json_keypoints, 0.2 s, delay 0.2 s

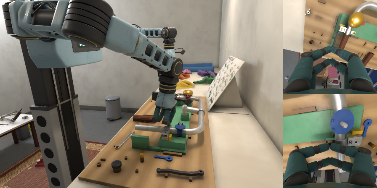R 447 -77 72, -12 1 -99, -14 -99 0, 0, tips 19 -8 109, 19 8 109, -19 5 107, -19 -4 106. L 404 367 205, 0 0 -100, 25 -97 0, 0, tips 19 7 127, 19 -2 125, -19 -4 126, -19 6 127. Base. Camera 564 -675 364, -30 92 -26, 95 30 -6
{"right": {"points": [461.8, -78.9, 191.0, 448.3, -67.5, 71.9, 445.6, -87.4, 72.0], "thumb": [18.6, -8.2, 108.9], "index": [18.6, 8.1, 108.9], "middle": [-18.6, 5.1, 106.6], "ring": [-18.6, -4.2, 106.4]}, "left": {"points": [404.6, 366.7, 324.6, 406.6, 357.4, 204.5, 401.6, 376.7, 204.6], "thumb": [18.6, 6.8, 127.5], "index": [18.6, -2.3, 125.5], "middle": [-18.6, -3.7, 125.9], "ring": [-18.6, 5.7, 126.7]}, "base": [0.0, 0.0, 0.000]}

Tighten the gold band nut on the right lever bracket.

{"right": {"points": [462.6, -77.5, 190.3, 455.8, -61.2, 71.2, 444.3, -77.5, 71.3], "thumb": [18.6, 5.7, 95.2], "index": [18.6, -11.7, 88.0], "middle": [-18.6, -11.4, 89.0], "ring": [-18.6, 12.4, 88.9]}, "left": {"points": [404.6, 366.4, 324.8, 406.7, 357.0, 204.8, 401.7, 376.3, 204.8], "thumb": [18.6, 8.1, 128.6], "index": [18.6, -3.6, 126.5], "middle": [-18.6, -4.9, 127.0], "ring": [-18.6, 6.0, 125.8]}, "base": [0.0, 0.2, 0.000]}
